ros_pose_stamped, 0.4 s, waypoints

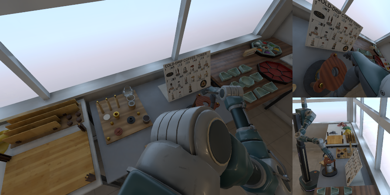R -27 -651 205, -3 1 -100, 34 -94 -2, 96, tips 15 -24 116, 21 118 117, 4 118 118, -13 119 115, -28 115 95. Base. Head -61 53. Camera 83 -71 844, 29 -53 -80, -88 -48 0
pose: {position: {x: -0.0270, y: -0.6509, z: 0.2052}, orientation: {x: -0.985, y: -0.174, z: 0.015, w: 0.008}}
gripper: {position: 0.0960}
thumb: {thumb_x: 0.0148, thumb_y: -0.0238, thumb_z: 0.1163}
index: {index_x: 0.0209, index_y: 0.1176, index_z: 0.1170}
middle: {middle_x: 0.0040, middle_y: 0.1184, middle_z: 0.1181}
ring: {ring_x: -0.0127, ring_y: 0.1188, ring_z: 0.1148}
little: {little_x: -0.0282, little_y: 0.1146, little_z: 0.0946}
base: {forward: 0.0000, left: 0.0000, turn_left: 0.000}
head: {pan: -1.070, tilt: 0.921}

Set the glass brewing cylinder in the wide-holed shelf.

pose: {position: {x: -0.0266, y: -0.6515, z: 0.2164}, orientation: {x: -0.985, y: -0.174, z: 0.014, w: 0.009}}
thumb: {thumb_x: 0.0155, thumb_y: -0.0240, thumb_z: 0.1156}
index: {index_x: 0.0209, index_y: 0.1173, index_z: 0.1174}
middle: {middle_x: 0.0041, middle_y: 0.1184, middle_z: 0.1186}
ring: {ring_x: -0.0128, ring_y: 0.1188, ring_z: 0.1147}
little: {little_x: -0.0284, little_y: 0.1150, little_z: 0.0943}
base: {forward: 0.0001, left: -0.0001, turn_left: 0.000}
head: {pan: -1.069, tilt: 0.921}
